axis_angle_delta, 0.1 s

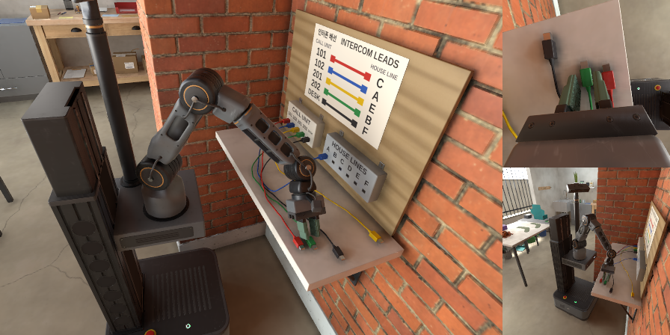R 456 -304 30, 4 -59 -81, -100 -8 0, 24. Base. Camera 116 -806 679, 24 77 -59, 96 -26 5

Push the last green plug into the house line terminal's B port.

position: 0.0 -0.3 -0.6; rotation: -0.60 -0.57 0.56 0.1
base: 0.0 0.0 0.0
